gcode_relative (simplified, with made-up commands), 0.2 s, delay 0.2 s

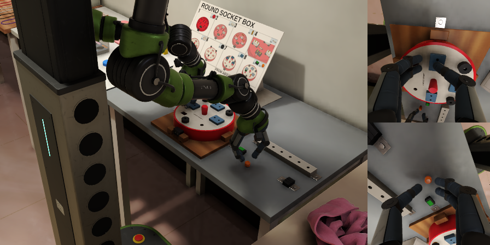R 319 -238 42, -2 2 -100, -87 48 3, 25, tips 0 -22 146, 12 20 146, -12 20 146. L 340 58 79, -12 0 -99, 99 0 -12, 21, tips 0 17 143, 12 -21 147, -12 -21 147. Base. Camera -493 -922 836, 53 65 -55, 77 -63 1

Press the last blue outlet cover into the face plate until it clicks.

T1 G91 G1 X-0.3 Y0.1 Z0.2 A0.0 B0.0 C0.0 S24.8
T2 G91 G1 X-0.7 Y-0.3 Z-0.1 A0.0 B0.0 C0.0 S31.4
T2 M100 (thumb) 0.0 3.4 1.7
